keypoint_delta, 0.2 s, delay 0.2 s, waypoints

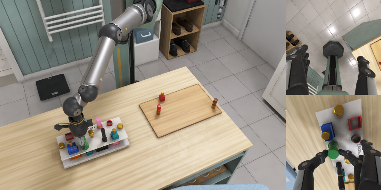R -262 1000 618, 0 100 -1, -22 1 98, 23, tips 0 -21 145, 23 78 145, 0 20 146, -23 79 145. L 458 807 1401, 0 100 0, -24 0 -97, 126, tips 0 76 145, 23 -74 147, 0 -74 147, -23 -74 147. Base. Camera 1122, 0 75 66, 100 0 0

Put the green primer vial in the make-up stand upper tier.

R499500499503500498501500506t500499500i500500500m500502500r500500500 L500500500500500500500500500 B500500500
